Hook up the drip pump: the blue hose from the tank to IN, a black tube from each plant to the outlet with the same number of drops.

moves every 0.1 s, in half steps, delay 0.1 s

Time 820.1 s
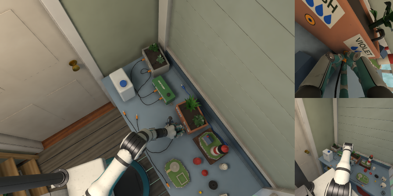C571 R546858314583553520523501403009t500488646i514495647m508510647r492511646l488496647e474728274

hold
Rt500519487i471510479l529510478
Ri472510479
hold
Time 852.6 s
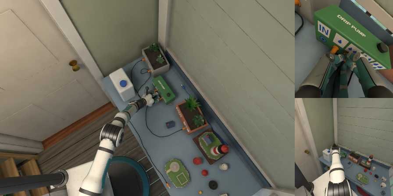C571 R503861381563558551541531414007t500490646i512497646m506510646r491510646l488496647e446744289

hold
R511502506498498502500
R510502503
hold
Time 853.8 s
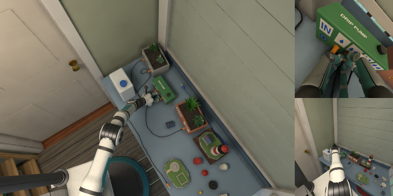C571 R503861381565558549543525413009t500488646i513497646m507511646r491510646l488495647e445744289

Rt500489501i508495500m506507501r496508500l490498500
Ri509495501m506508502r495508501l490498501
Ri505498501m503504501r496506501l495499501
Rt500499500i501500500m501501500r497504501
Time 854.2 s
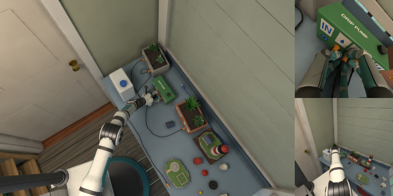C571 R502861381564559549543525413028t500478647i522493646m513518647r487518646l479493647e445744289

R499496496r498503501
R495492493t500501500
R488488488t500499500i501500500m500501500r498502500l499499500
R480482483
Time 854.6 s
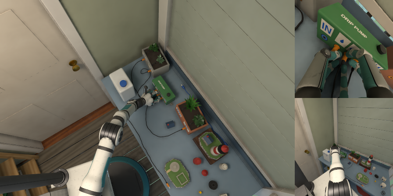C571 R501860380564559549543526413030t500478647i521493646m513518647r485520647l479493647e444741289

R475476478t500498500i502499500m501502500l498499500
R471470476t500497500i503499500m502502500r499502500l497499500
R471470476r500501500
R482480483r500499500
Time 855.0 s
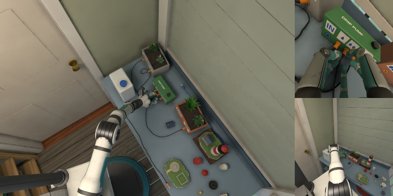C571 R495854375564559549543526413035t500475647i524492646m514520647r484522647l476492647e442732290

R493492493r501499500
hold
hold
R491478491498498502500
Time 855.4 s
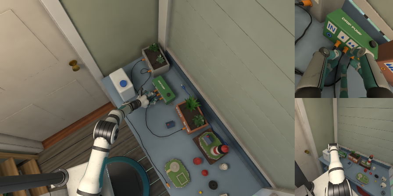C571 R495854375564559549543525413035t500474647i524492646m515520647r485521647l475492647e441731290

R482456485495490503500
R471448480489476506500
R462454470480462509500
R453460465476454513500
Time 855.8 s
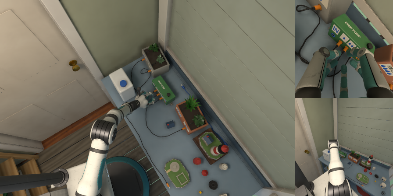C571 R488845371553566554556520420035t500474647i524492646m515520647r485521647l475492647e442716286

R443466461472450512500
R439476459468450510500
R437484459467450505500
R437490461467450503500
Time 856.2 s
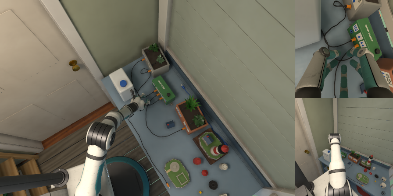C571 R477840364531579553578511439035t500474647i524492646m515520647r485521647l475492647e443704282

R435494460467448503500
R425502457465438505500
R418512452463428507500
R426520453467432507500
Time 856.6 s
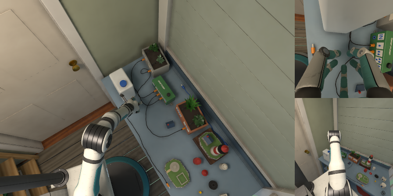C571 R458841353505593536598501483035t500474647i524492646m515520647r485521647l475492647e441696278

R439522463473444506500
R453526475477454505500
R466530483480462501500
R479532489486476500500
